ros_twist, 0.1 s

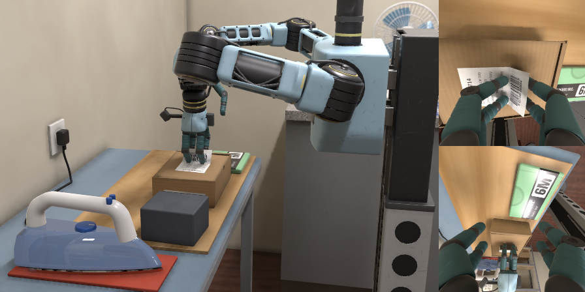R 447 -241 173, -8 40 -91, -98 -19 0, 84, tips 18 -50 131, 19 50 131, -19 50 131, -19 -51 131. L 423 -30 95, 1 -15 -99, 2 -99 15, 18, tips 19 21 131, 19 -13 130, -19 -13 130, -19 20 131. Base. Camera 55 1426 561, 20 -94 -28, -98 -21 0

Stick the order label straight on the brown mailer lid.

right_twist: {linear: {x: 0.000, y: -0.004, z: -0.001}, angular: {x: 0.00, y: 0.00, z: 0.00}}
right_gripper: {position: 0.084}
right_thumb: {thumb_x: 0.000, thumb_y: 0.000, thumb_z: 0.000}
right_index: {index_x: 0.000, index_y: 0.000, index_z: 0.000}
right_middle: {middle_x: 0.000, middle_y: 0.000, middle_z: 0.000}
right_ring: {ring_x: 0.000, ring_y: 0.000, ring_z: 0.000}
left_twist: {linear: {x: 0.001, y: -0.004, z: 0.000}, angular: {x: 0.00, y: 0.00, z: 0.00}}
left_gripper: {position: 0.000}
left_thumb: {thumb_x: 0.000, thumb_y: 0.025, thumb_z: 0.003}
left_index: {index_x: 0.000, index_y: 0.085, index_z: -0.054}
left_middle: {middle_x: 0.000, middle_y: 0.087, middle_z: -0.067}
left_ring: {ring_x: 0.000, ring_y: 0.000, ring_z: 0.000}
cmd_vel: {linear: {x: 0.000, y: 0.000}, angular: {z: 0.00}}
